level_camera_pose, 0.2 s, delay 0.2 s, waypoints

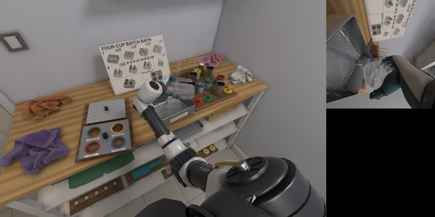R 69 486 609, 80 55 25, -26 -6 96, 87, tips 15 -7 124, 22 96 125, 4 94 126, -13 87 122, -28 91 108. Base. Head -37 45. Camera 638, 0 71 70, 100 -1 0
R517622402580555525474494596087t500500500i500500500m500500500r500500500l500500500 B500500500 E500500

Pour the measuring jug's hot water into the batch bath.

R515620402590534528473494596072t499526503i498479501m500489499r501499500 E502501
